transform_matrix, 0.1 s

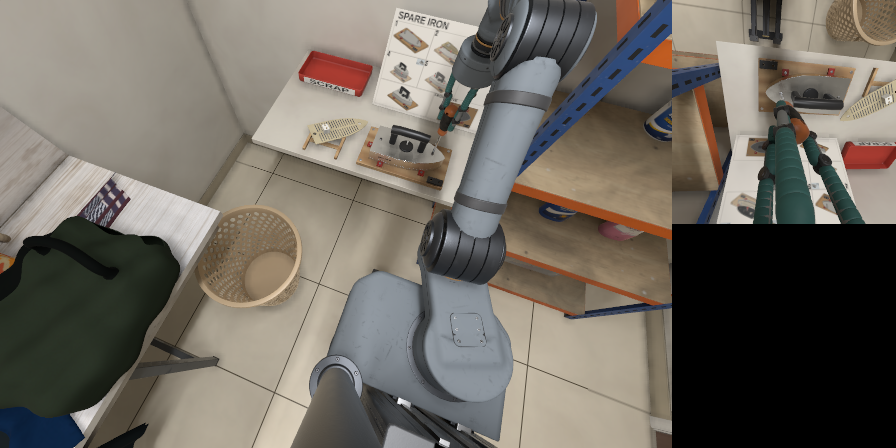R 643 102 222, 0 0 -100, -74 67 0, 38. Base. Camera -6 190 810, 37 15 -92, 36 -93 0
matrix: -0.667 -0.745 -0.001 0.643 -0.745 0.667 -0.002 0.102 0.002 -0.001 -1.000 0.222; gripper: 0.038
base: 0.000 0.000 0.000

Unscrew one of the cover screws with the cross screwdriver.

matrix: -0.196 -0.981 -0.003 0.645 -0.981 0.196 0.001 0.101 -0.001 0.003 -1.000 0.220; gripper: 0.024
